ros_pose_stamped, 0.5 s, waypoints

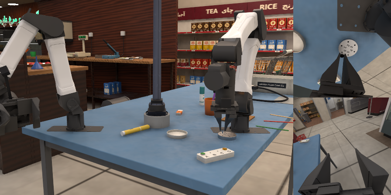R 308 -368 120, 73 62 -28, 64 -77 -3, 75. L 157 217 40, 0 1 -100, 15 99 1, 12. Camera 1051 5 305, -98 -4 -18, -4 100 0
right_pose: {position: {x: 0.3077, y: -0.3683, z: 0.1198}, orientation: {x: -0.755, y: -0.263, z: -0.559, w: 0.218}}
right_gripper: {position: 0.0750}
left_pose: {position: {x: 0.1565, y: 0.2167, z: 0.0398}, orientation: {x: -0.076, y: -0.997, z: -0.007, w: 0.001}}
left_gripper: {position: 0.0122}

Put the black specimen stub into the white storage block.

left_pose: {position: {x: 0.1801, y: 0.2056, z: 0.0556}, orientation: {x: -0.076, y: -0.997, z: -0.005, w: -0.003}}
left_gripper: {position: 0.0108}
